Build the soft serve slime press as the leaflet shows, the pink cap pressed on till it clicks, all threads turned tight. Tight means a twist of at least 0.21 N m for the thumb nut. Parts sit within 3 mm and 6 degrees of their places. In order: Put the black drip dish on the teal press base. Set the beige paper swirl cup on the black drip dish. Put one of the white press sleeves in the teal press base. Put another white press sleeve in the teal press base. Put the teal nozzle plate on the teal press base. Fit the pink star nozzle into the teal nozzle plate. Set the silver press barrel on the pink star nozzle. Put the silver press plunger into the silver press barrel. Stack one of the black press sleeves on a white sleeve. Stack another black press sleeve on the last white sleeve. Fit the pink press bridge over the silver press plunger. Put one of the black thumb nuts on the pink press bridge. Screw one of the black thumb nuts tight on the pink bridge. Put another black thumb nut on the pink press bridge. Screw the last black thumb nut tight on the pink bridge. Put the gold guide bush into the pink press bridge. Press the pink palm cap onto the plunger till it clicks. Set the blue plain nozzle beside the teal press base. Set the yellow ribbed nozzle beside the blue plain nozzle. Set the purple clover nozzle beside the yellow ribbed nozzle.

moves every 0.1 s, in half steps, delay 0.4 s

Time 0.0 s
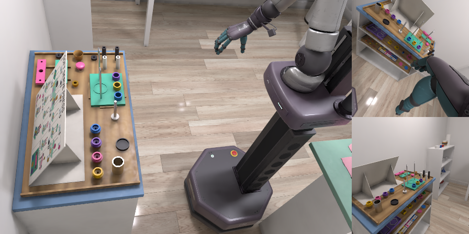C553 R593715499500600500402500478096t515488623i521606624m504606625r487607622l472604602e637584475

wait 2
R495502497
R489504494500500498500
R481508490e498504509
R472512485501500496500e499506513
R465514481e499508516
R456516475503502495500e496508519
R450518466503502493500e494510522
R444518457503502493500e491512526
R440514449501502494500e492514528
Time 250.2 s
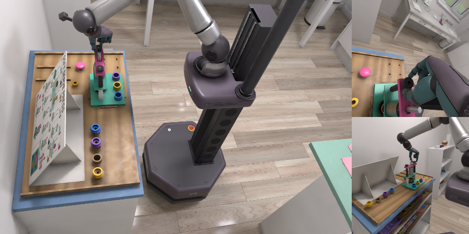C553 R454728492500600500533500594019t514523624i515571626m507544563r490543556l478542551e514644511

R502498501500400500500e559460525
R504498501500378500500r500500502
R504500501500372500500l500500502e585460547
R504500499500372500500r500500501
R502500500500372500500e592480564
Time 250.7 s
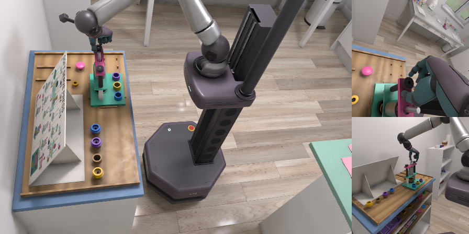C553 R453728492500600500520500598023t515520624i515574625m506543573r490541563l478540556e516642512

R504500499500372500500l501499501
R504500499500374500500e579518590
R504498499500382500500
R502498500498388500500e546572616
R500496500498394500500
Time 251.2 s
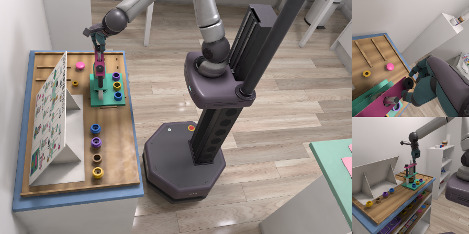C553 R454728492501600500431500573024t515520624i515574625m506543574r490541566l478540559e535633522

R499496502498398500500e513634631
R499496502498400500500
R500498502498396500500e476668598
R502498500498392500500
R502500500498384500500e437654538
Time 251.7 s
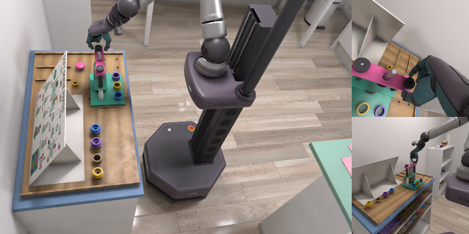C553 R454728491501600501400501491024t515520624i515574625m506543574r490540566l479539560e548643544

R502500500500378500500e417634507
R502500500500372500500
R502500500500370498500
R503498497501370498500e391540438
R503498497502376500500
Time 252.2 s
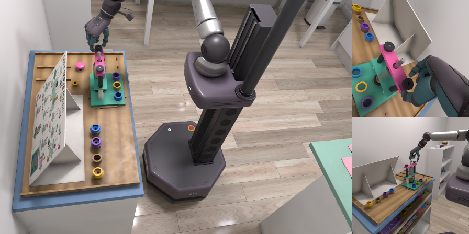C553 R454728492500600501438501422024t515520624i515574625m506543574r490540566l479539560e542677563

R503496497502414500500
R502496500502456500500
hold
hold
hold
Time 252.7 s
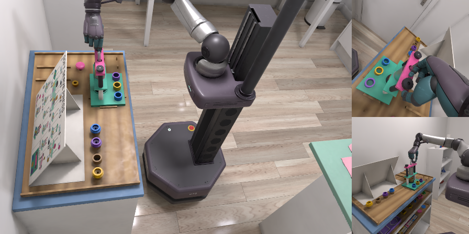C553 R454728492500600500530500405024t515520624i515574625m506543574r490540566l479539560e520693555

Rt500504500i500495500
hold
Ri500495500
Rt500503501i500495500
Ri500495500
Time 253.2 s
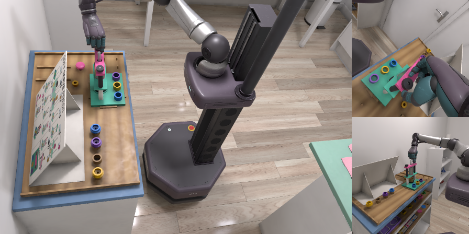C553 R454728492500600500548500412024t515520624i515574625m506543574r490540566l479539560e515693551

Rt500503500i500495500
Rt500505500i500495500
Rt500504499i500496499
Rt500509498i501491498m500500499r500500498l500501498
Rt501514496i502487496m501500497r500500497l500500497
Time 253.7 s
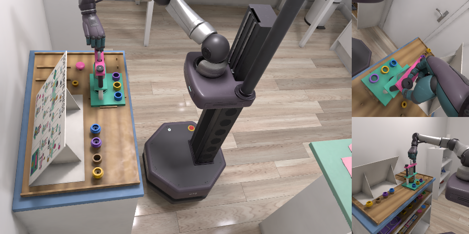C553 R454728492500600501548501412015t515525625i515567626m506543574r490540566l479539560e515693551

R502500500500508500500t501515496i502486496
R502500500500544500500t501516496i502485495m500500497r500500497l501500497e531504527
R504500499500586500500m500500497r500500497
R504500499500616502500m500500497l501501498
R504500499499626502500t502516496m500500497r500500497l500500498e607460559
R501500498499628502500e605442545
R501500498499628502500m500500497r500500497l500500498
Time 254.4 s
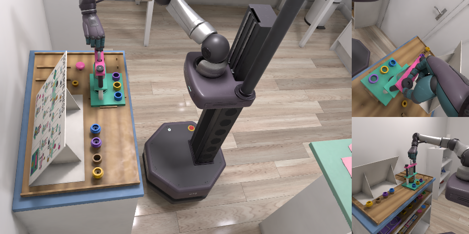C553 R454728492500600501541501409012t515527624i516565625m507544571r490540563l479539556e517693552

R501500498499622502500e586378498
R503500497499614504500
R503500497499608504500m500501498r499501499l500501499e548338435
R503500497499604502500
R503500497499602502500e512342378
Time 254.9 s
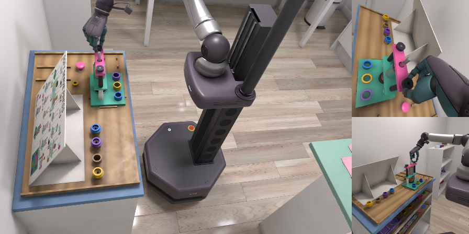C553 R454728492501600501451502413012t514527624i515565625m507544567r491540559l479539553e538682563

R503500497500602502500t504515496m500501499r500501499l500501499
R502500500500604502500e478394365
R502498500500612502500e459428378
R500498500500620502500r500501499
R500498500502628501500e419488412
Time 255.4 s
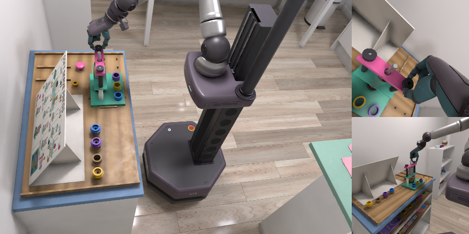C553 R454728492501600500402501479013t514527624i515565625m507545564r490541557l479541552e548648548

R500498500502630501500
R500498498502630501500e401528439
R501498498502630501500
R501498498502630500500e405546455
R502498500502630500500
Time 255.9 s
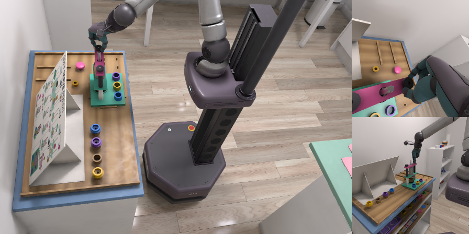C553 R454728492500600499421501561013t515528624i515566625m507545563r490542556l478541551e539632523

R501498498501602498500
R501498498501558498500e461528485
hold
R502496500500506498500
hold
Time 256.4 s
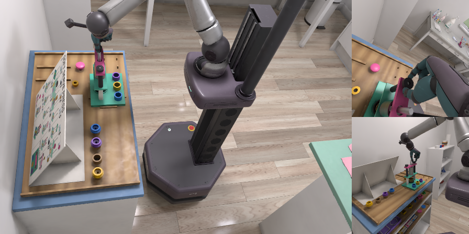C553 R454728492499600500508500600013t514528624i515565625m507545563r490542556l478541551e519639512

R501498498t503514497i502485496r500501500
Rt502507499i501493499
Rt500499500i501500500r500499500
R502498500t500497500i500502500r500499500
Rt500495500i500503500
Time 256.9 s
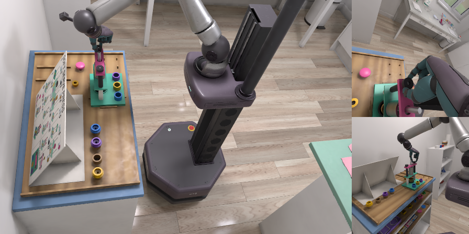C553 R454728492500600501533500594013t515528624i515566625m507545563r490542556l478541551e515643510

Rt500493500i500506500m500499503r500499502l500499501
Ri500505499m500498507r500499504l500499503
Rm500498507l501497504
Ri500501500m500499507r500499506l501499506
Rm500500505l500500504
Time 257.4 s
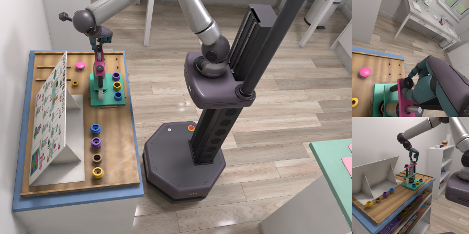C553 R454728492500600501533499594017t515525624i515569626m507545563r490542556l478541551e515643510

Rr500500504l500500503
R502498501500472500500r500500502l500500502
R502498501500430500500r500500502e539474517
R502498501500394500500
R504498499500376500500l500500501e579456539
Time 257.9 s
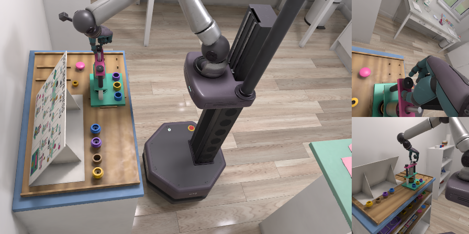C553 R454728492500600501533499594024t515520624i515574625m507543572r490540563l479539557e515643510

R502498500500372500500
R501500498500370500500e591466552
R504500499500372500500
R504500499500372500500e588496574
R504500499500376500500
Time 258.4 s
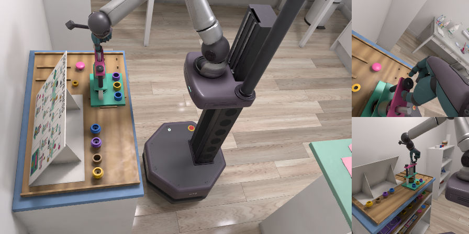C553 R454728492500600500480500598024t515520624i515574626m507543574r490540566l478539559e524637514

R502500500500384500500e558542603
R502498500498392500500
R500496502498398500500e525604632
R499496502496400501500
R500498502498400500500e491662626
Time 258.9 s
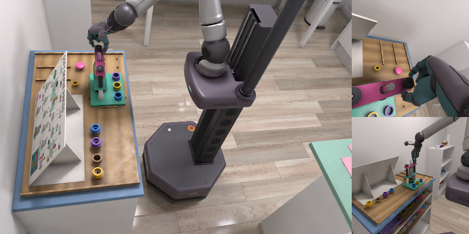C553 R454728491501600501407501538024t515520624i515574626m507543574r490540566l478539560e543633528

R500498502498396500500
R502498500500392500500e455668570
R502498500500384500500
R502500500500376500500e417626505
R502500500500372498500
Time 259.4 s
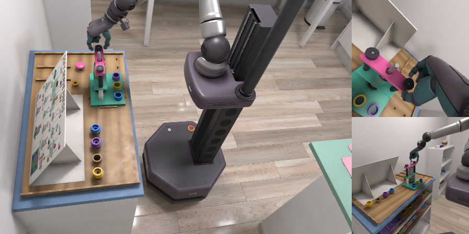C553 R454728491501600501409501460024t515520624i515574626m507543574r490540566l478539560e548656555

R501500498500370498500e390568454
R503498497500370498500
R503498497500380498500e399524432
R504496499502418500500
R502496500502460500500
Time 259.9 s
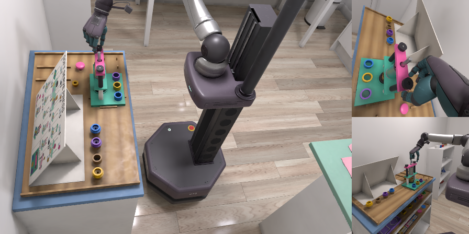C553 R454728492500600501474501403024t515520624i515574626m507543574r490540566l478539560e534687562

hold
hold
hold
hold
Rt500501500i500498500
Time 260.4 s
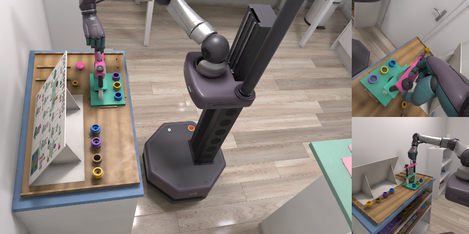C553 R454728492500600500547500412024t515520624i515574626m507543574r490540566l478539560e516693551

Rt500505500i500494500
hold
Rt500505500i500494500
Rt500504500i500494500
Rt500504500i500494500
Rt500501500i500498500
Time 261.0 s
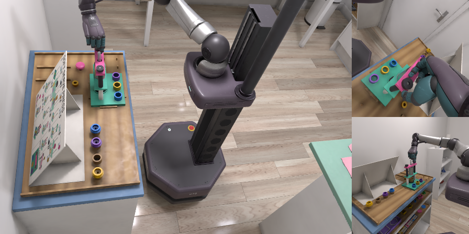C553 R454728492500600500548500412022t515521624i515572626m507543574r490540566l478539560e515692551

Rt501505499i501494498
Rt501510497i502488496m500500497r500500497l501500497
Rt501514496i502485495
Rm500500497
R502498500500528502500t501514497i502485496m500500497r500500497l501501497
R502500500500572502500m500500497e556496544
R502500500500610502500m500500497r500500497
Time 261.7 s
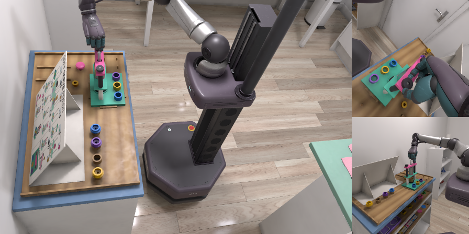C553 R454728492500600500548500412013t515526624i515565625m507543573r490540565l478539559e515692551

R504500499499626502500m500500497r500500497l500500498e606470563
R502500500499632502500
R502500500499634502500t502514496m500500497r499501497l500500498e606414530
R504500499499628502500
R503500497499618502500
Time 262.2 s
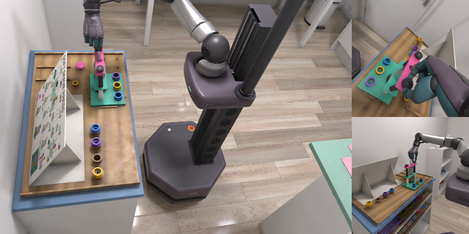C553 R454728492500600501515501401012t514527624i515565626m507544568r491540561l479540555e523691557

R503500497499610502500t503514496m500501498r500501499l500501499e553334436
R503500497499604502500
R503502497499600502500e516336377
R503502497500600502500r500502499l500501499e499356358
R504500499500604502500
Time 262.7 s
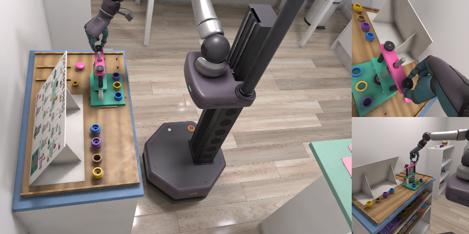C553 R454728492501600501426501433012t514527624i515565626m507544565r490541557l479540552e544670561

R502498500500610502500e466420368
R502498500503620503500e445454390
R502498500503628503500
R502498500502632501500e410508425
R502498500500632502500
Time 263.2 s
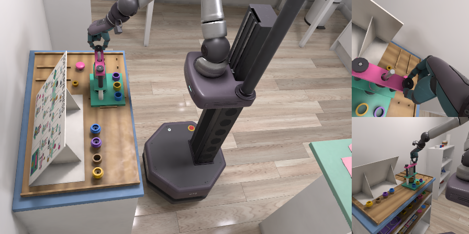C553 R454728492501600500400501505012t513528624i515565626m507545563r490543556l478542551e548637536

R501498498502634501500e399540448
R501498498502634500500
R501498498502634500500e407554463
R501498498500626500500
R501498498502588500500
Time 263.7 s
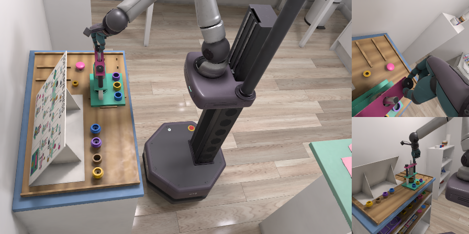C553 R454728492500600499447501585012t514527624i515565626m507545563r490543556l478542551e533632516

Rt504513497e477514481
hold
hold
hold
Rt503510498i502488497
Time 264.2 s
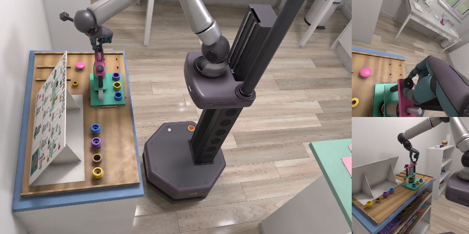C553 R454728492499600500538500593012t514527624i515565626m507545563r490543556l478542551e515642508

Rt501503499i501496499
Rt500499500i500501500
Rt500497500i500503500
Rt500495500i500504500
Rt500492500i500508499m500499505r500498504l500498504
Rt501495500i500506499m500498507r500499504l500499503
Ri500503499m499499509r500498507l501498506
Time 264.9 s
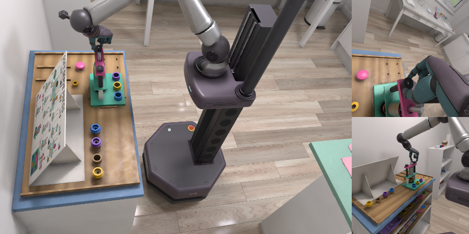C553 R454728492500600501543499590014t514526624i515567626m507545563r490543556l478542551e514642507

R504498501500494500500l500500503
R502498501500456500500i500499500m499501504r500500504l500500503
R502498501500412498500r500500502l500500502e549464515
R502498500500382498500r500500502
R504498499500370500500m500500501e583452536
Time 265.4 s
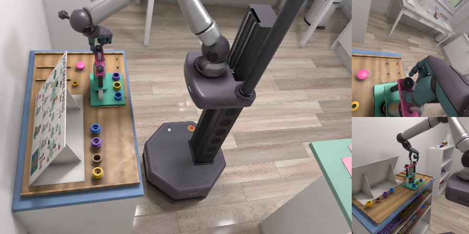C553 R454728492500600501543499590024t515520624i515574625m506543571r490541561l478540556e514642507

R502498500500368500500r500499502l500500501
R504500499500368500500e596462547
R504500499500368500500
R504500499500370500500l501499501e589488563
R504500499500376500500
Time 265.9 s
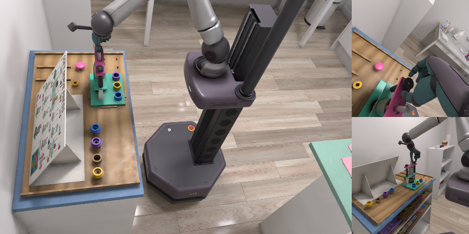C553 R453728492500600500471500596024t515520624i515574625m506543574r490541565l478540558e525635511

R504500501500386500500e553534600
R502498501498394500500
R499496502498398500500e521604647
R499496502498400500500
R499496502498400500500e489670644
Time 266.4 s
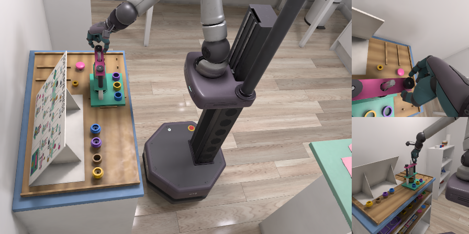C553 R454729491501600501404501528024t515520624i515574625m506543574r490540566l479539560e544630523

R500498502498398500500
R502498501498392500500
R502500501500382500500e433662545
R502500500500372500500
R502500500500368498500e396606480
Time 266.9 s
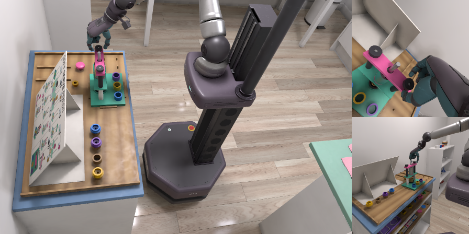C553 R454728491500600501412501452024t515520624i515574625m506543574r490540566l479539560e548652552

R503498497500366498500
R503498497500366498500e386542435
R501498498500382500500
R501498498502424500500
hold
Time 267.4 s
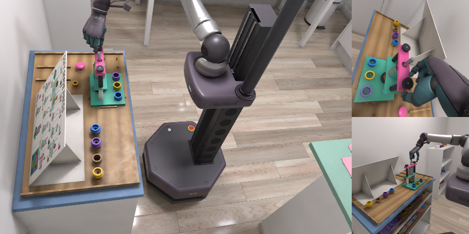C553 R454728492500600500486500401024t515520624i515574625m506543574r490540566l479539560e533686562

hold
hold
R502498500
Rt500504500i500496500
hold
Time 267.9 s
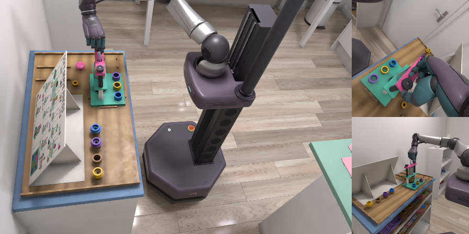C553 R454728491500600500548500412024t515520624i515574625m506543574r490540566l479539560e516691551

Ri500496500
Rt500503500i500496500
Rt500503500
Ri500496500
Rt500503500i500496500
Rt500498500i500496500
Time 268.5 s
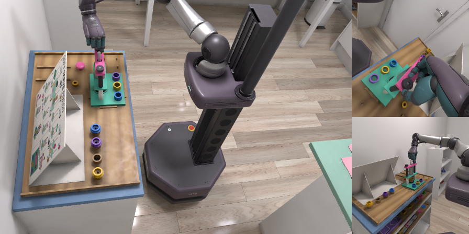C553 R454728492500600501548500412019t515523624i515571625m506543574r490540566l479539560e516691551

Ri500496500
Rt500503499i500497499r500501499
Rt501510498i501492497m500500498r500500498l500500498
Rt501515497i502487496m500500497r500500497
R502498500500516500500r500500497l501500497
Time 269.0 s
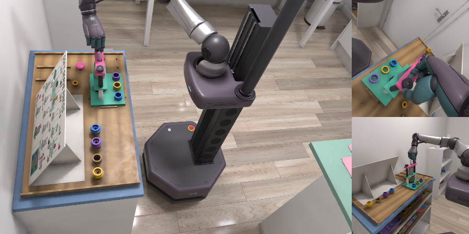C553 R454728492500600501548501412016t515524624i516566626m506543574r490540566l479539560e516691551

R502498500500558500500m500500497r500500497e546500536
R502500500500600502500m500500497r500500497l501501497
R504500499499624502500m500500497r500500497e602476564
R502500500499630502500m500500497r500500497l500500498
R502500500499632502500m500500497r499500497l500500498e606416532
R501500498499630502500
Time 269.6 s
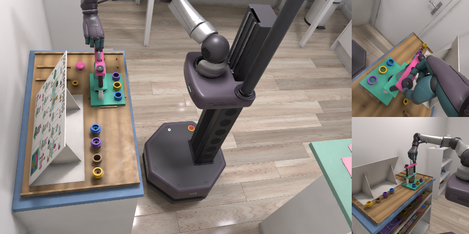C553 R454728492500600501529501404012t515527624i516564625m506544570r491540562l479539556e518690553

R503500497499622502500t503512497m500500497r500501498l500501498e580356475
R503500497499612504500
R504500499499604504500
R503502497500600502500t504512497m500501498r499501499l500501499e521326365
R503502497500600500500
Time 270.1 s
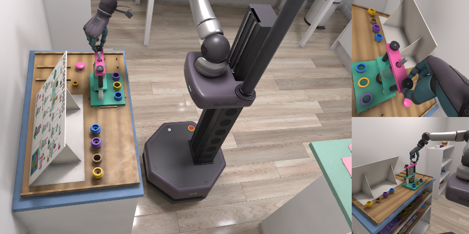C553 R454728492501600501436501423012t514527624i516564625m506544566r490540558l479540553e541676563

R504500499500602502500e489378342
R504498499500604502500r500501499
R502498500501612504500e458452385
R502498500502622501500
R502498500502630501500e417506429
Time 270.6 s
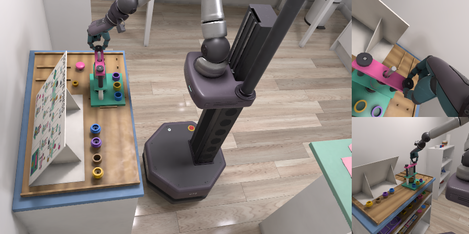C553 R454728492501600500400501493012t514527624i516565625m506545563r490541557l478541552e549640541

R502498500502632501500
R501498498502632501500e399538454
R501498498502632500500
R501498498502634500500e403556464
R501498498501632498500
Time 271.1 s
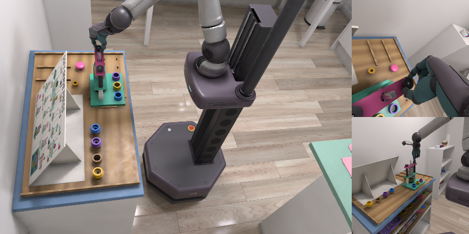C553 R454729492500600499433501574012t515528624i516565625m506545563r490542556l478541551e539629516

R501498498501604498500
R501498498501560498500
Rt505511497i501487496r500501499
hold
hold
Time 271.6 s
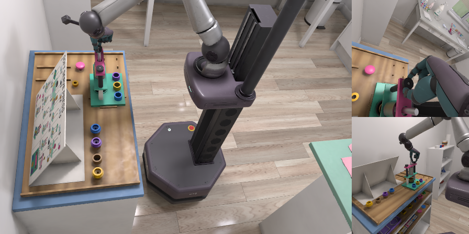C553 R454729492499600500527500596012t514528624i516565625m506545563r490542556l478541551e519638507

Rt502508498i501491497
Rt500502500i501497500
Rt499498500i500501500
Rt499496500i500503500
R502498500t500494500i501505500m500500501r500499501
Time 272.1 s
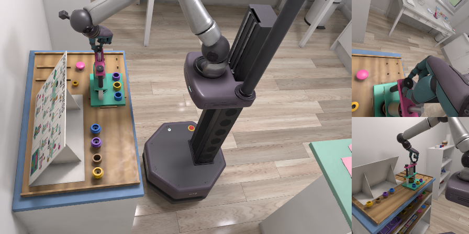C553 R454729492500600501543499590012t516528624i515565625m506545562r490543556l478541551e515642505

Ri501506500m500499505r500499502l500499504
Ri500504500m500499506r500498506l500499503
Rm500500507r500499504l501497504
R502498501500490500500t499499501m500500506l501499504e502500508
R502498501500452500500m500500505r500500502l501499504e524482513
R502500501500408500500
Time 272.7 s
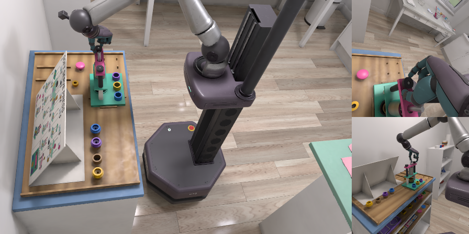C553 R454729492500600501543499590021t515522624i516573626m506544565r490542557l478541553e514642505

R504498499500380500500m500500502r500500502l500500502e572450526
R504498499500370500500r500500502
R502498500500368500500r500500502l500500501e592456540
R502500500502368500500r500500502
R504500499502368500500r500500502e594472549
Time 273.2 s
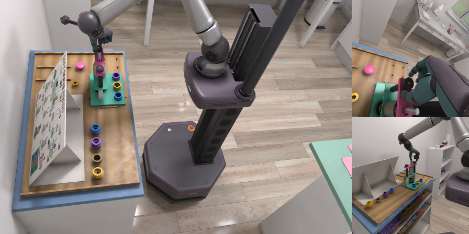C553 R453729492500600500509500600023t515521625i515574625m506543573r490541562l479539558e518639507

R504500499500370498500
R504500499500378498500e569508580
R502500501498386500500e549540612
R502500501498394500500e533576638
R500496502496400501500
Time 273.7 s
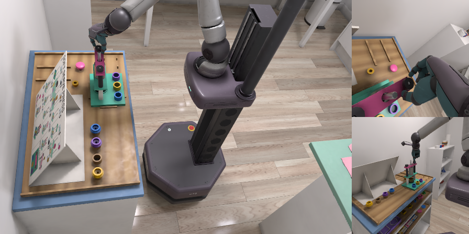C553 R454729491501600501420500560023t515521625i515574625m506543574r490540565l479539559e538629515

R499494502496402501500e506644655
R500496502498400500500
R500498502498396500500e473682618
R502498501500390500500
R502498500500380500500e430664543
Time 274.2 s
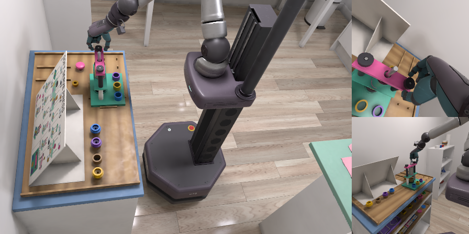C553 R454729491501600501402501479023t515521625i515574625m506543574r490540566l479539559e548639539

R502500500500372500500
R502500500500368498500
R502500500500366498500e388568453
R501498498500366498500
R501498498500386498500
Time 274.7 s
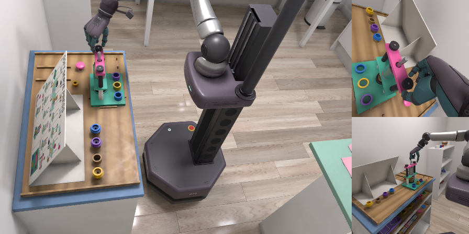C553 R454728492500600501450501414023t515521625i515574625m506543574r490540566l479539559e542676563

R503496497502430500500
R504496499502470500500
hold
R502498500
hold
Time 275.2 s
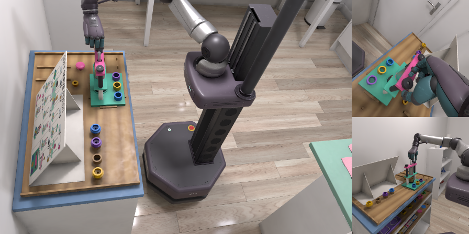C553 R454729492500600499541499409023t515521625i515574625m506543574r490540566l479539559e519691554

hold
Rt500506500i500495500
hold
Rt500506500i500495500
Rt500502500i500495500
Rt500500499i500495500
